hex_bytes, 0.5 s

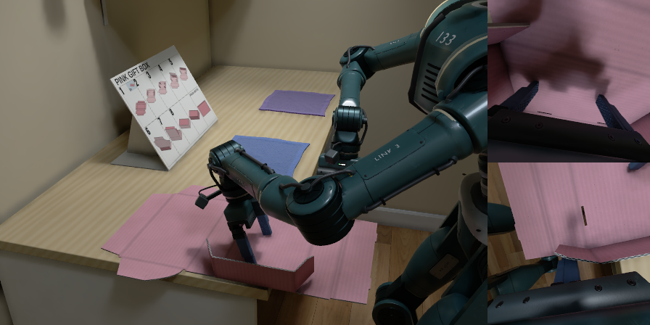R 213 613 1006, -8 97 -25, -95 0 30, 0. L 20 624 871, 29 95 -9, 30 0 95, 110. Base. Camera 1441, -1 44 90, 100 2 0

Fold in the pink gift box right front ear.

9AC93C873800800800FFF800800800800800800001800800800
